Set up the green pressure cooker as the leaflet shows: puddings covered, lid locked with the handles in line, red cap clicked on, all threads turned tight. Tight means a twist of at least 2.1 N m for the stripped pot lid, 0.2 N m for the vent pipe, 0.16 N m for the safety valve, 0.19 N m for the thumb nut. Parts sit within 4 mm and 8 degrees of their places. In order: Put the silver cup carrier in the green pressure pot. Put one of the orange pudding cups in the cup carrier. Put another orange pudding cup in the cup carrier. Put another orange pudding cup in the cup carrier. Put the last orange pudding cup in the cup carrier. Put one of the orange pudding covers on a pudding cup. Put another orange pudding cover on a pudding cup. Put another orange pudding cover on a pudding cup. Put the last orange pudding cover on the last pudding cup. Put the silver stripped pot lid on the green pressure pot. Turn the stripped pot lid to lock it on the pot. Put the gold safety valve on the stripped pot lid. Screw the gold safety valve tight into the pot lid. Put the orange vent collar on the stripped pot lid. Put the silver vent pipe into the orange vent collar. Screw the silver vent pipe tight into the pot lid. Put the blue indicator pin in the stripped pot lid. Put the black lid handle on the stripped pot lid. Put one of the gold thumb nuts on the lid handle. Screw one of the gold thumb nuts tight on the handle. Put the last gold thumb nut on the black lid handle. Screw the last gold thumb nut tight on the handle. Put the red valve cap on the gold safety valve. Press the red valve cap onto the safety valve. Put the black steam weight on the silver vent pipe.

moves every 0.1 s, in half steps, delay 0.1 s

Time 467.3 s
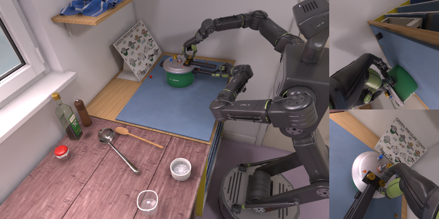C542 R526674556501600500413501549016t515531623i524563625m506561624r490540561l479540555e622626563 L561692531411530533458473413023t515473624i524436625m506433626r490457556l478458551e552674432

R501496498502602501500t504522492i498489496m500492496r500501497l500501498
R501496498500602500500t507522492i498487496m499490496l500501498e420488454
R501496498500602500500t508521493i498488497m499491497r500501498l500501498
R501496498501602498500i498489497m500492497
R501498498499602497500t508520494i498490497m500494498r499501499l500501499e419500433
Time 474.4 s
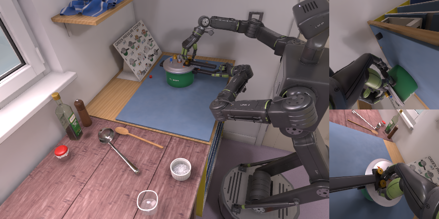C542 R526675555500600500413500450031t515524624i523569625m506570625r490541564l478539558e619640563 L561692531411530533459473413023t515473624i523437625m506433625r490457556l478458551e552674432

R504498491500472500500r500499501l501500501
Rr500499501
Ri502504501
Rt500501500i501502501m500499500
Rt500512500i501492501m500488500
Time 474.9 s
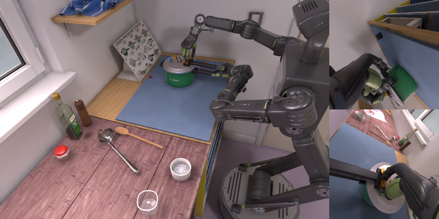C542 R526675555499600499430499429029t515524624i523567625m506570625r490540566l479539559e613640560 L561692531410530533459473413023t515473624i523437625m506433625r490457556l478458551e552674432

Rt501509498i500497499m500496499r500500499l500500499
Rt502521494i499490497m500490497r500500497l500500497
Rt503531487i497487494m499488493
R502498496502512501500t503532486i498486495m499486493r500500497
R501496494502530501500t503531487m499485493r500500497l501501498
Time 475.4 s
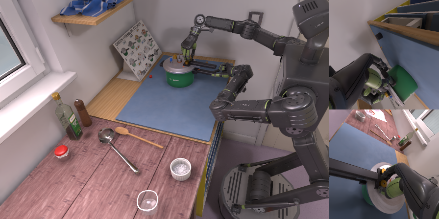C542 R526675555500600500430500429016t515531624i524562624m506563624r490540563l479539557e613640560 L561692531411530533459473413023t515473624i523437625m506433625r490457556l478458551e552674432

R500496496500542500500m500486494l501501498
R500496496500546500500r500500497l501501498
R499496497500548500500t507531487l500500498
R499496497500548500500i498490497r500501497l500500498
R498496499501536503500t512532486m498484493l500500498
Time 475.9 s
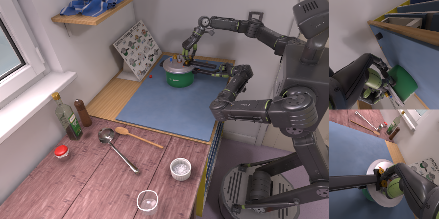C542 R526675555500600500411500454015t510531624i524559624m507564624r490540560l479540555e621639563 L561692530411530533459473413023t515473624i523437625m506433625r490457556l478458551e552674432

hold
R500496500500506500500t517532486i498493497r500501498l500501498
hold
Rt517530488m500485494
Rt509515496i499497499m500493497
